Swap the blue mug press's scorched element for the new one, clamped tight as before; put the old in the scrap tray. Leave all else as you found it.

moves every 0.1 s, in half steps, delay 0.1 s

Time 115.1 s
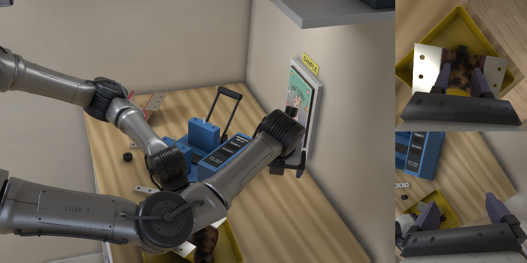C534 R550698501509588547598500481094e485671426 L501735486534590472437499422043e441691568

hold
hold
hold
hold
hold
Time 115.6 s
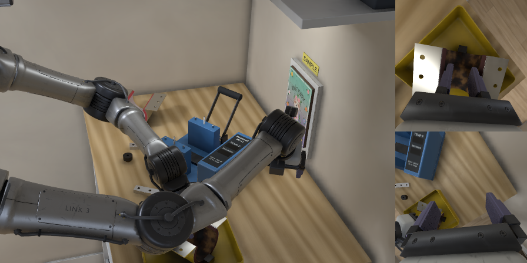C534 R550698501509588547598500481094e485671426 L501735486534590472437500422029e441690568

hold
hold
L500482500
L498458501
L498432508
L495418522503504501500
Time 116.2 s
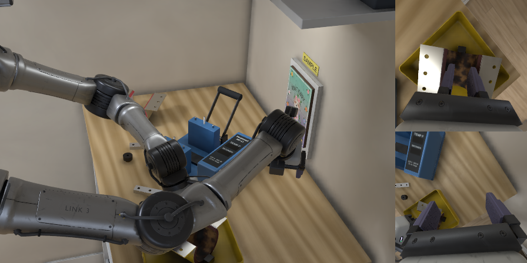C534 R550697501509588547598500481094e485671426 L500729486534590472437500422028e442689568

L487426554507510500500
L477446586510516501500
L469474608513520501500e463458588
L468494613514522503500
L467504616514524503500
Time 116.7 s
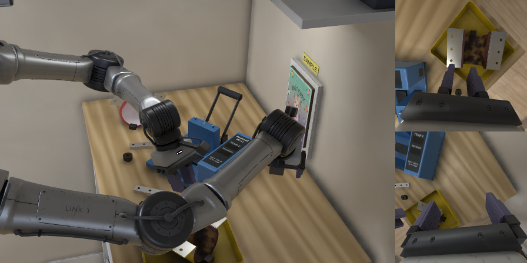C534 R549698501509588547598500481094e485671426 L495714507530592476427506431028e438677584

L468504618514524503500
L467504616512524504500
L467504616512524504500
L467504616511522502500
L467502616511522502500
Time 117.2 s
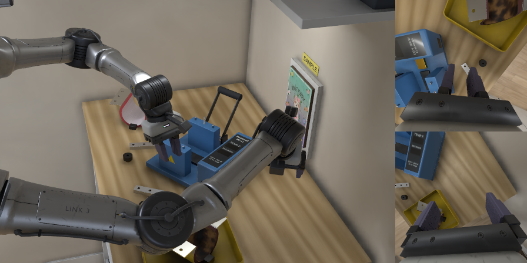C534 R550697501509588547598500481094e485671426 L485715539523596481414511451028e420670605

L467502616512524504500
L469502615512524504500
L467504616512524504500e431470537
L467504616510524505500e437468531
L468502618510524505500
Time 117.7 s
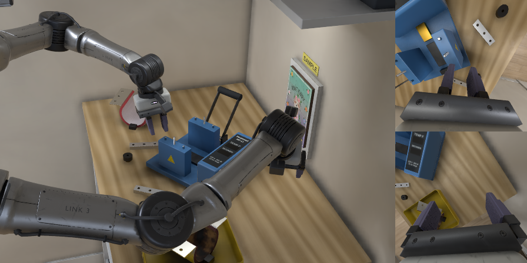C534 R550697501509588547598500481094e485671426 L475716571516598487405512473028e400662617

L469502615510524505500
L468502613510524505500
L467504616510526505500
L466504617509526506500
L467502616509524506500
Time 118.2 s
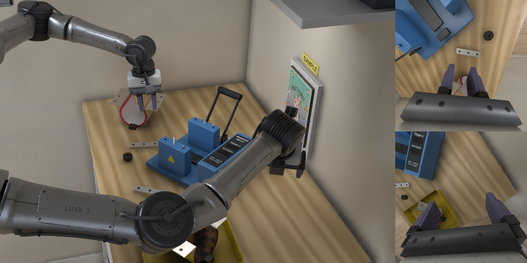C534 R550698501509588547598500481094e485671426 L466717603508599493400508497028e385657623

L467502616509524506500
L468502613509524506500
L468502610506524506500
L473506598506522506500
L483516566505514504500
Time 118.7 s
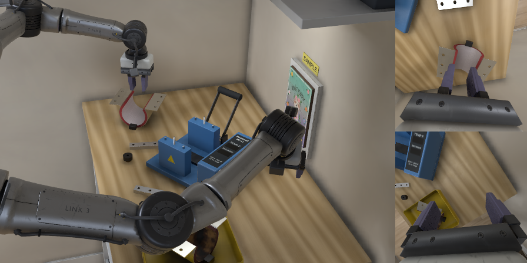C534 R549697501509588547598500481094e485671426 L457717634502600498402502520028e377654624

L494524528504506502500
L499518506
hold
L500500500
hold
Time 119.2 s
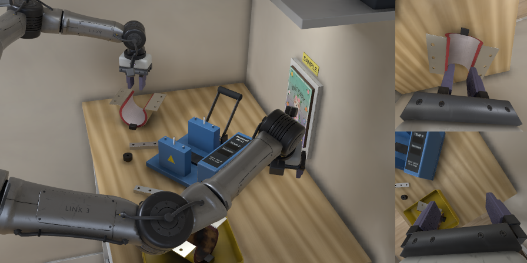C534 R550697501509588547598500481094e485671426 L455721640500600500403500524028e377655624

L502504499
L501520502500502500500
L502538503e511504498
L502556503498502501500
L502564503
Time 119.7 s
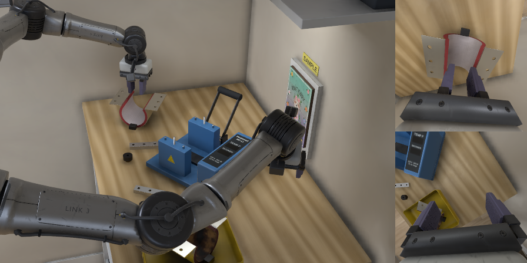C534 R549698501509588547598500481094e485671426 L455727641500600500403500525028e379656624

L501560502
L500546500501500497528
L500524500
L500506500500500500500
L500500500
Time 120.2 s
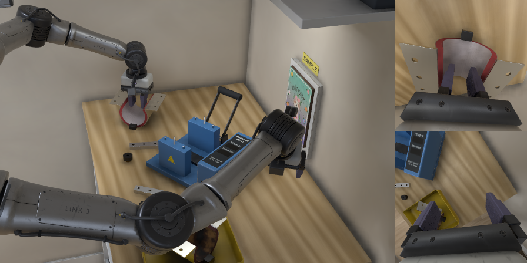C534 R549697501509588547598500481094e485671426 L455739641500600500403500525028e382661622

hold
hold
hold
hold
L500496500
L500482500
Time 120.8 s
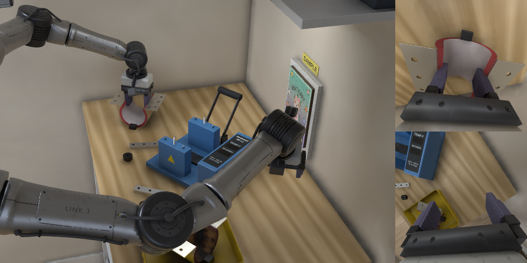C534 R550697501509588547598500481094e485671426 L455739641500600500403500526053e382661622

L501466502
L501458502
L501460502
L500476500
L500492500
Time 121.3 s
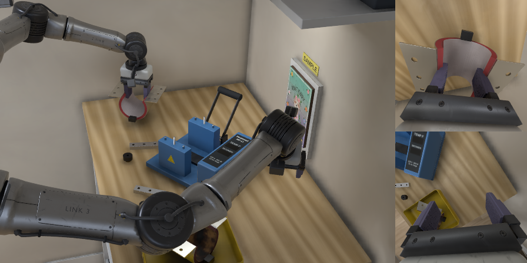C534 R549697501509588547598500481094e485671426 L455731641500600500403500525053e380658623

hold
hold
L502480499
L504462495500498500500
L514444484500490500500
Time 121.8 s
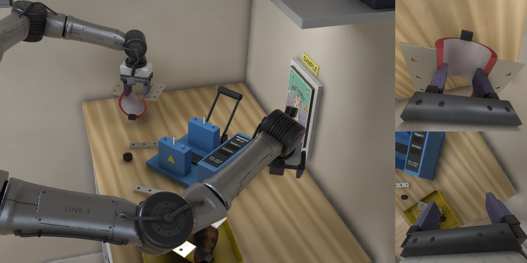C534 R549698501509588547598500481094e485671426 L455728641500600500403500525053e380657623

L525436465500482500500
L542444440500470500500
L556460421500458500500
L563468410500454500500
L562470408500454500500
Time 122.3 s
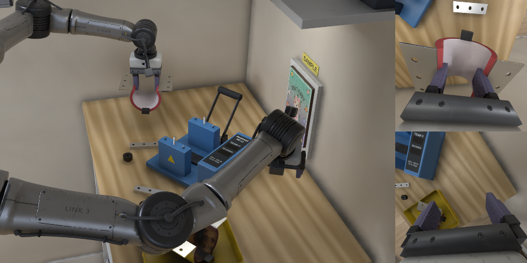C534 R549698501509588547598500481094e485671426 L466714626500600500400500498053e384655623

L563470410500452500500
L563470410500452500500e565496480
L563470410500454500500
L563470410499454498500
L561472409499452498500
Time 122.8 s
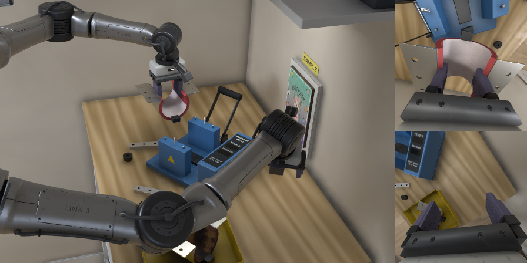C534 R550697501509588547598500481094e485671426 L484706601500600500411500455053e402655618

L560476412500452500500
L557500418500458500500
L548532431500464500500
L529564456500476500500
L513578480500490500500
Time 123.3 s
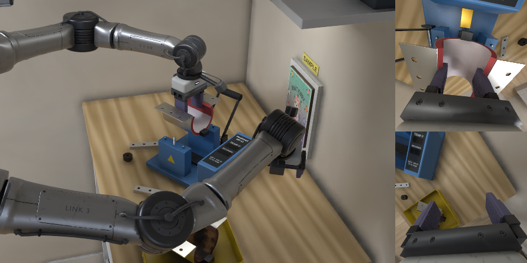C534 R550698501509588547598500481094e485671426 L499708579500600500435500424053e421658607

L502568496
L500546500
L501522502
hold
hold
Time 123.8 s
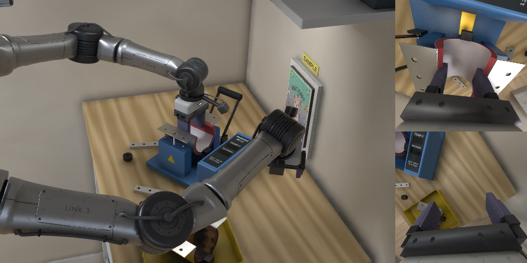C534 R549698501509588547598500481094e485671426 L500722578500600500437500423053e423665604

hold
L498506501502498499500
L498514501
L498518501500498500500
L500518500
L501520502
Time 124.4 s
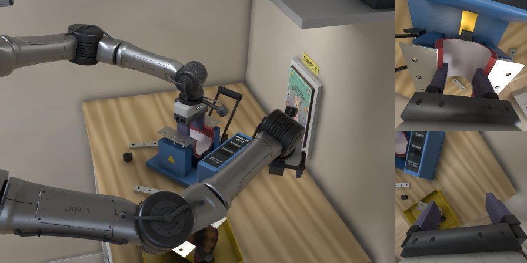C534 R549698501509588547598500481094e485671426 L499725578500600501438501422053e423666604

L501520502
L500516500
L500514500
hold
L500500500
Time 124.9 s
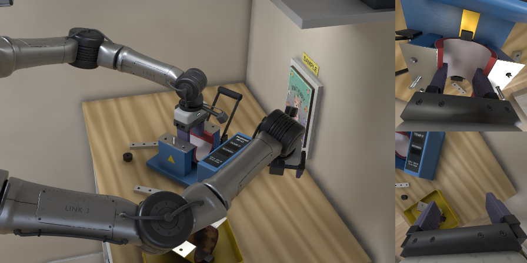C534 R549698501509588547598500481094e485671426 L499730578500600501438501422053e423669603

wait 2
L500500500500500500490
L500500500500500500490
L500500500500500500490
L500500500500500500490
L498500501500500500485
hold
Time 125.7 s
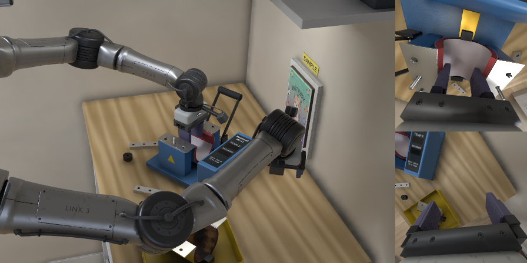C534 R550698501509588547598500481094e485671426 L499730578500600500438501422043e423669603

L500500500
hold
hold
hold
L500490500
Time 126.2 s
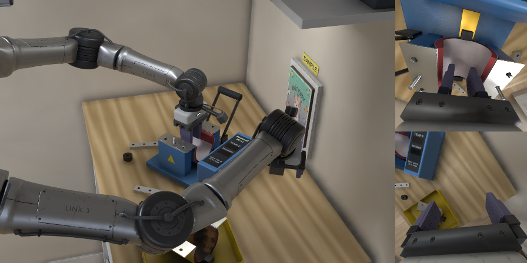C534 R550698501509588547598500481094e485671426 L499730578500600501438501422028e423669603

L498472501
L488456510498492494500
L467450523500478486500
L440460540500462478512
L418478554495448470500
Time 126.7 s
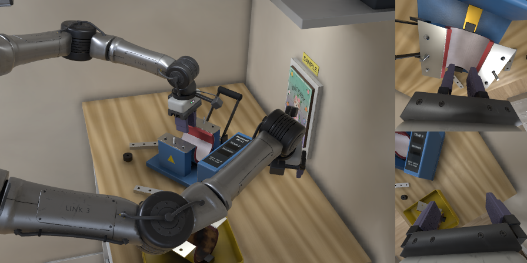C534 R550697501509588547598500481094e485671426 L494720581508600501448505415028e417665608

L409490563490442466500
L406494565487440465500
L413504558486446466500
L425524550485454469500
L448554533489468479500
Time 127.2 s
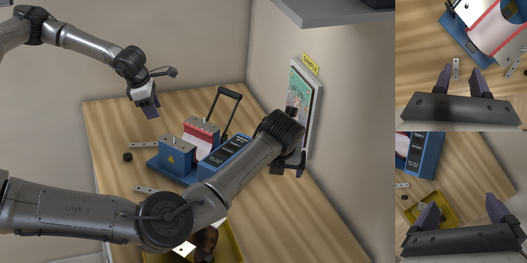C534 R549697501509588547598500481094e485671426 L470719597538592504500504400040e381660623

L476586515495486492500e487512499
L497590502
L502566499500500500500
L498540501
hold
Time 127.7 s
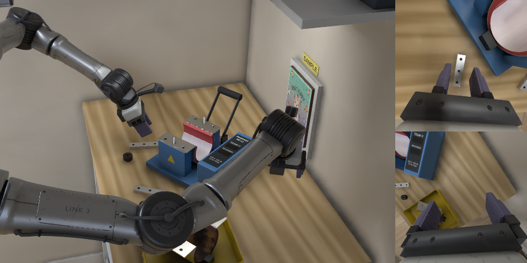C534 R550697501509588547598500481094e485671426 L465737600544590505510500401040e374663623

L502502499
hold
hold
L500512500
L500524500
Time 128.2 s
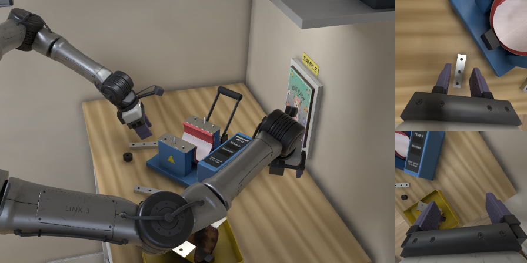C534 R549697501509588547598500481094e485671426 L465740601544590505510500401040e375664622

L500538500
L500544500
L501538497
L500530500498500501460
L500516500
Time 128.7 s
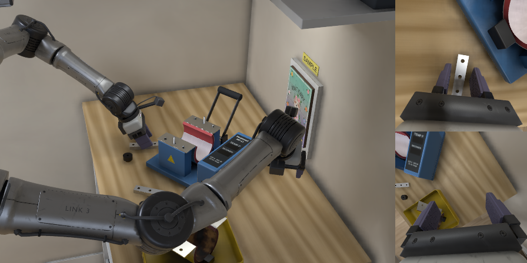C534 R550697501509588547598500481094e485671426 L465750600543590505510500401040e377668621

hold
hold
L500500500
hold
hold
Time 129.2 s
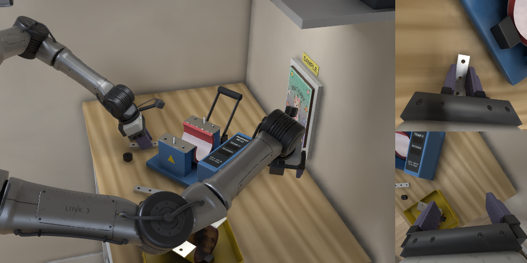C534 R550697501509588547598500481094e485671426 L465751600543590504510500401022e378669621

hold
L500498500
L500488500
L500476500
L501472502
L501472502
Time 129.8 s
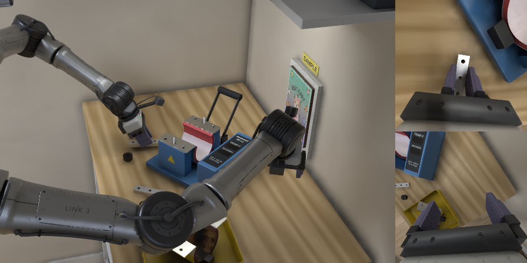C534 R550697501509588547598500481094e485671426 L465748600543590504510500401021e377668621

L500482500
hold
hold
L500482500
L500458500
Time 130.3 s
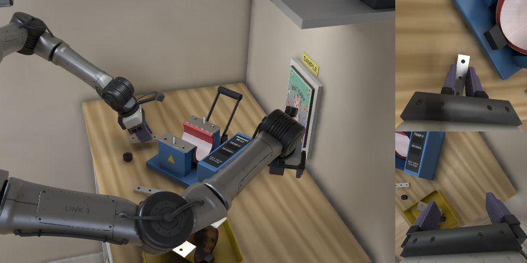C534 R550698501509588547598500481094e485671426 L465744600543590504510500401021e376666622

L503426501500502500500
L511404498500506500500
L535402492500516500500
L562410486500528500500e538482500
L590436481500542500500e570500491
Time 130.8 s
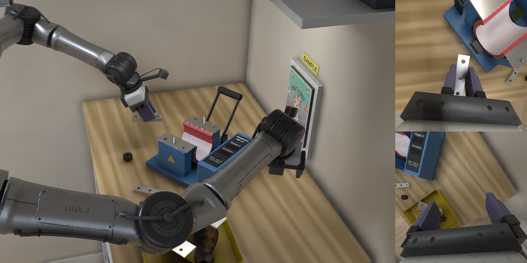C534 R549698501509588547598500481094e485671426 L470722599543590500501500400021e374660623

L608460476500550500500e591512482
L613476473500554500500
L613478473503554501500
L607482474503552501500
L595488477502548499500
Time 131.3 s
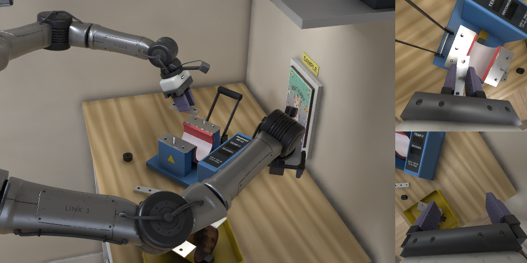C534 R550698501509588547598500481094e485671426 L500712593538591480455500411021e399662618

L562504486502532499500
L529518493502514499500
L507516500500504500500
hold
hold
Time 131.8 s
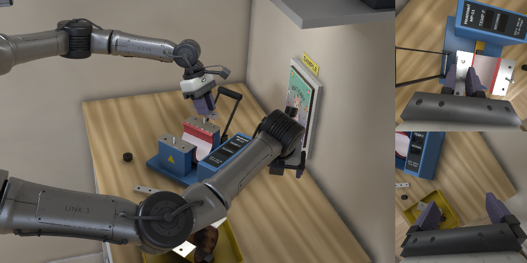C534 R549698501509588547598500481094e485671426 L512714590533591473438500422021e415665609

hold
L500510500499502498500
L500518500
L499522498500502500500
L500522500
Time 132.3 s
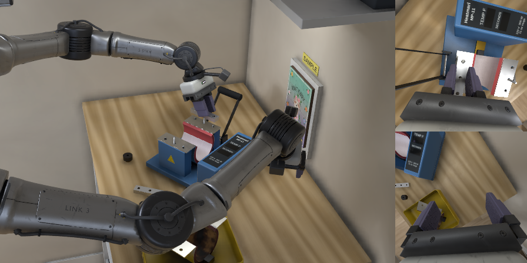C534 R549698501509588547598500481094e485671426 L512716590533590473437500423021e415666609

L500522500
L500522500
L500520500
L500516500
L500508500
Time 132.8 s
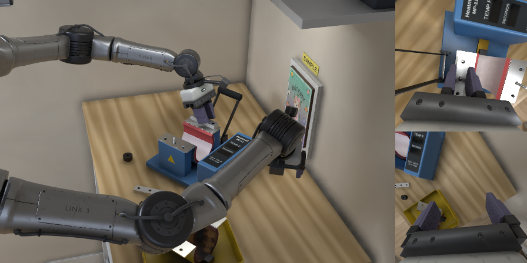C534 R549698501509588547598500481094e485671426 L512722590533590473436500423021e416669608

hold
hold
L500506500500500500519
hold
hold
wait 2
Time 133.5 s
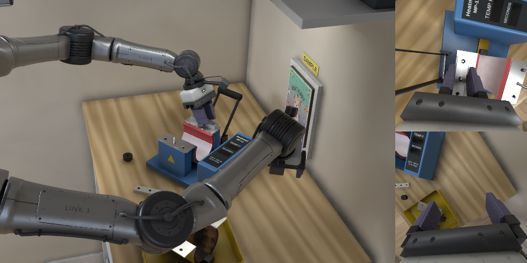C534 R550698501509588547598500481094e485671426 L512723590533590473436500423026e416669608

L499500498
L499492498
L499476498
L491458489502496499500
L476450473502492499500
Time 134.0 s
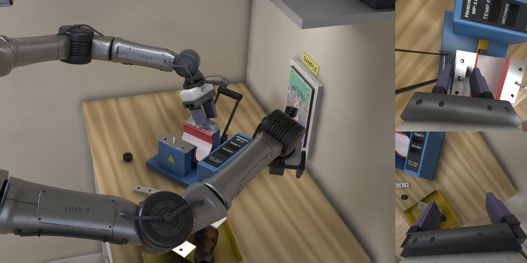C534 R549698501509588547598500481094e485671426 L512722590533590472436500423040e416668608

L456460450500488500500
L440478429498484501500
L432492415499480503500
L428496413501478502500
L427496411501480502500
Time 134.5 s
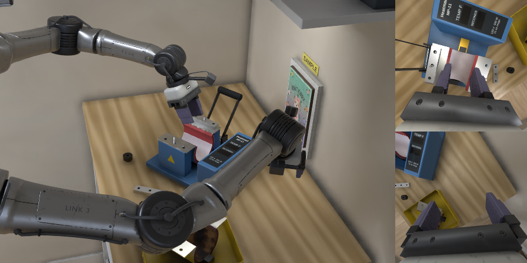C534 R549697501509588547598500481094e485671426 L499712575536591478447500415040e406664614

L427496411499480503500e489500505
L428502413499478503500e500502500
L430512417499478503500e507516493
L439536427498482501500
L456570445500488500500
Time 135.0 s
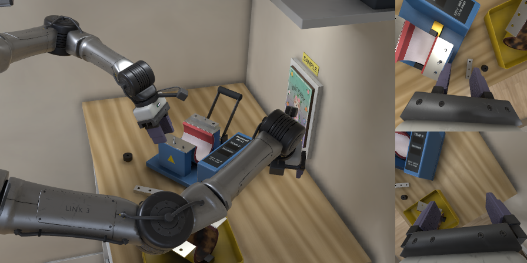C534 R550698501509588547598500481094e485671426 L479712551539591486465500406040e404666615

L475596468501494502500
L491602487
L499590498
L498564501e496524490
L498536501e500510496
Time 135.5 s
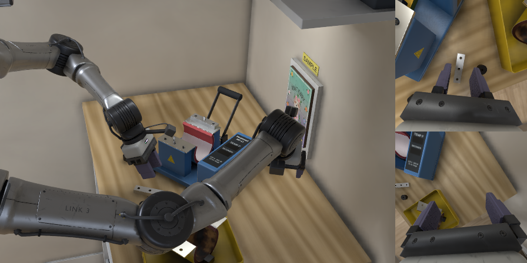C534 R550697501509588547598500481094e485671426 L473735542539591489471500404040e404679610

L501514502
hold
hold
L500510500
L500522500
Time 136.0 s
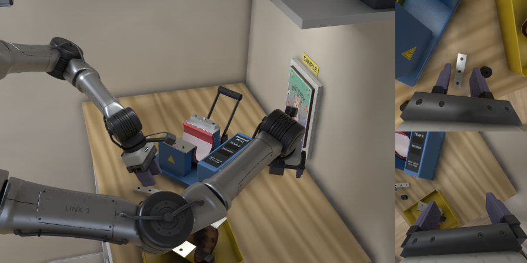C534 R549698501509588547598500481094e485671426 L473740543539591489471500404040e404681609

L499534498
L501540497497498499500
L502538499
L500528500500500500460
L500514500
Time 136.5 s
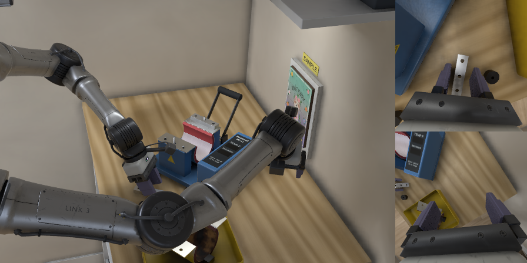C534 R550697501509588547598500481094e485671426 L473748542539591488472499404040e404685607

L500504500
hold
hold
hold
hold
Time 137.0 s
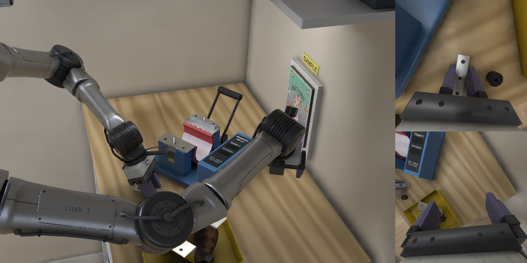C534 R550697501509588547598500481094e485671426 L473751542539591488471500404025e404686607

hold
L500498500
L500488500
L500476500
L501470502
L500472500
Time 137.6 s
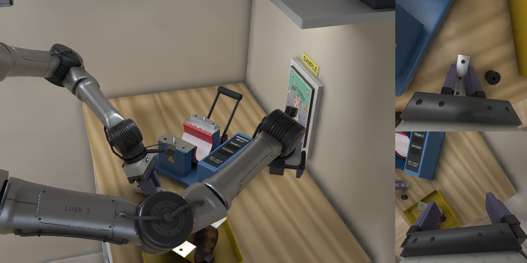C534 R549698501509588547598500481094e485671426 L473749542539591488471500404021e404685608

L500484500
hold
hold
L500482500e503486505
L501460502e504476510
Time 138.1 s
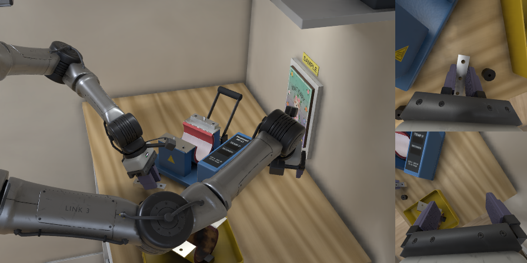C534 R550698501509588547598500481094e485671426 L473745542539591488472500404021e404683608

L509436511500506500500e502464515
L517418520500512500500e501452521
L530410536500518500500e501442523
L540412548500526500500
L549418559501532502500
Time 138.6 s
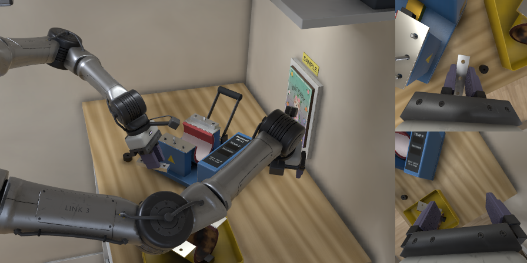C534 R549698501509588547598500481094e485671426 L477727547538591485463500407021e404672613

L552428562501534502500
L546450554500532500500
L534478542500526500500
L520506523500514500500
L508522509
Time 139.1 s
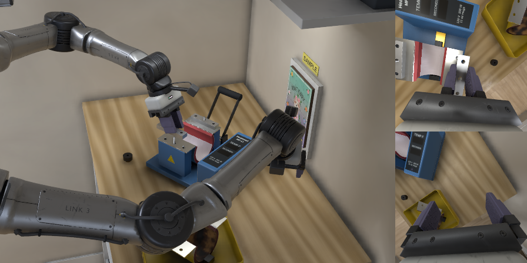C534 R550697501509588547598500481094e485671426 L489711562531592475438499421021e405662616

L501520502
hold
L500500500502502499500
hold
L499500498500500500500
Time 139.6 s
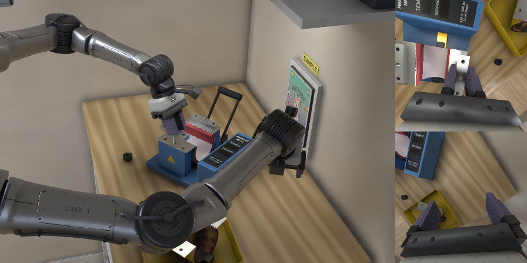C534 R550697501509588547598500481094e485671426 L490714563531592475437500423021e405663615

hold
L500502500
L501508502
L500516500
L500522500
L500522500
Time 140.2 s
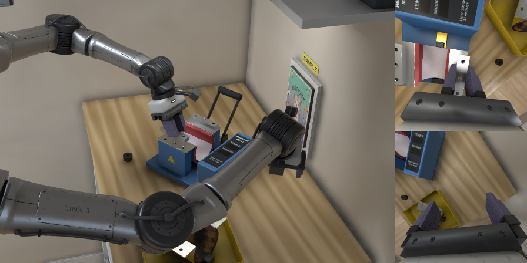C534 R550697501509588547598500481094e485671426 L490716563531592474437500423021e405664615

L500520500
L500520500
L500520500
L498516501
L500510500
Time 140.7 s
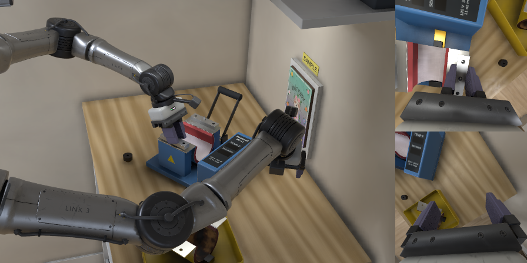C534 R550697501509588547598500481094e485671426 L490721563531592474437500423021e405667614

hold
hold
L500504500500500500519
hold
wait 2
L500504500
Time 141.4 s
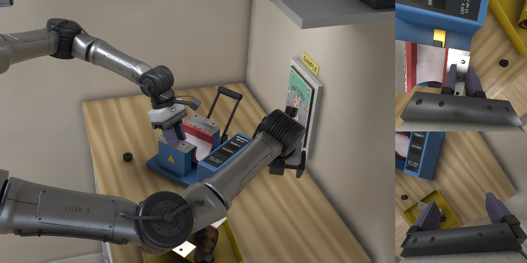C534 R550698501509588547598500481094e485671426 L490722563531592474437500423024e405667614

hold
L500498500
L500482500
L499464498
L495450492500496504500
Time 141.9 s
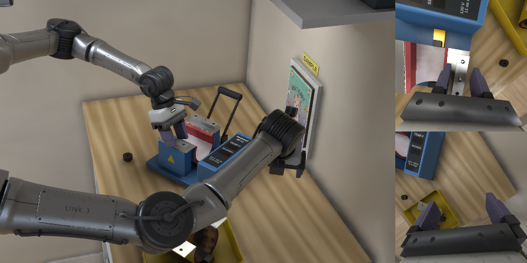C534 R549698501509588547598500481094e485671426 L490722563531592474437500423040e405667614

L487448480501490509500
L475476457502480515500e522484493
L464512435505472523506
L456542424507466526500
L451562420509464525500
